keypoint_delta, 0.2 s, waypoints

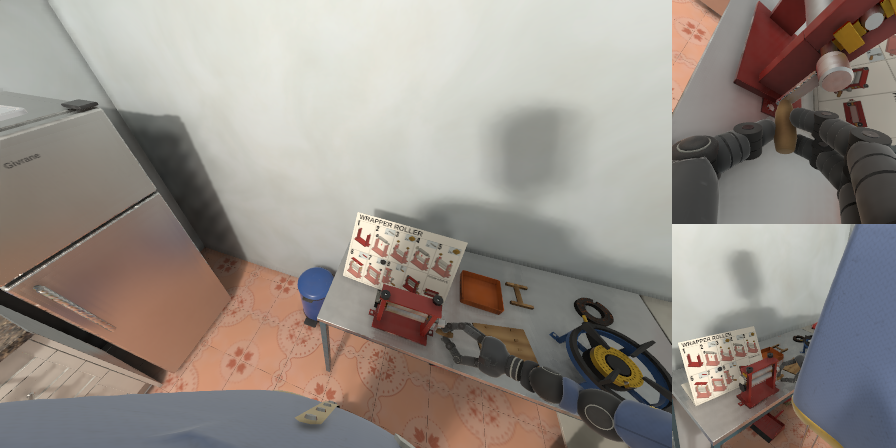R 392 836 294, -58 51 64, 27 -62 74, 12, tips 0 -19 175, 15 15 176, -15 17 177. Camera 878, 0 70 72, 100 1 0

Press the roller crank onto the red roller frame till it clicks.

R495498502506498508499513490t500527487i500480491m500475488
